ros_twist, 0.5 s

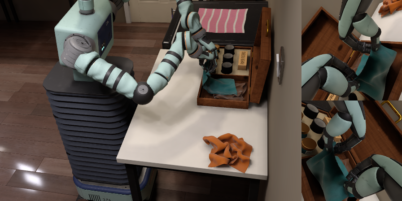R 561 -11 137, 2 0 -100, 93 38 2, 0, tips 14 36 102, 17 48 104, 3 48 104. L 560 69 138, 2 0 -100, -92 38 -2, 0, tips 14 -36 102, 17 -48 105, 4 -47 104. Base. Camera 706 -1380 1087, -23 75 -62, 97 22 -10

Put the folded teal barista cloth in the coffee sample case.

right_twist: {linear: {x: -0.005, y: 0.000, z: -0.010}, angular: {x: 0.01, y: 0.03, z: 0.00}}
right_gripper: {position: 0.000}
right_thumb: {thumb_x: 0.000, thumb_y: 0.000, thumb_z: 0.000}
right_index: {index_x: 0.000, index_y: 0.000, index_z: 0.000}
right_middle: {middle_x: 0.000, middle_y: 0.000, middle_z: 0.000}
left_twist: {linear: {x: -0.003, y: -0.001, z: -0.011}, angular: {x: 0.00, y: 0.04, z: 0.00}}
left_gripper: {position: 0.000}
left_thumb: {thumb_x: 0.000, thumb_y: 0.000, thumb_z: 0.000}
left_index: {index_x: 0.000, index_y: 0.000, index_z: 0.000}
left_middle: {middle_x: 0.000, middle_y: 0.000, middle_z: 0.000}
cmd_vel: {linear: {x: 0.000, y: 0.000}, angular: {z: 0.000}}
